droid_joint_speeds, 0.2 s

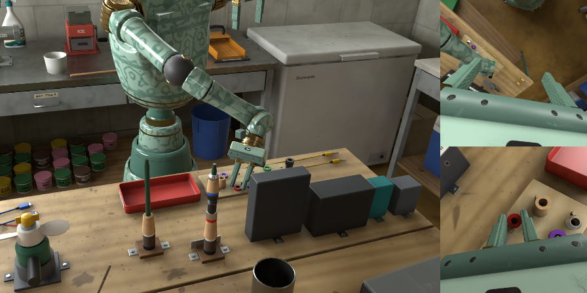R joints 80 9 -115 49 88 -102 -20, 600 -265 26, 19 -68 -71, -96 -27 1, 26. L joints 131 7 -93 82 164 -118 115, 412 -18 430, 0 0 -100, 0 100 0, 110. Torso joints 356. Base. Camera 1258 -1224 827, -53 69 -50, 77 63 5

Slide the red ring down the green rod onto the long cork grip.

[0.08, 0.06, 0.02, 0.14, 0.06, -0.10, 0.06, 1.00, 0.00, 0.00, 0.00, 0.00, 0.00, 0.00, 0.00, 0.00, 0.000, 0.000, 0.000, 0.00]
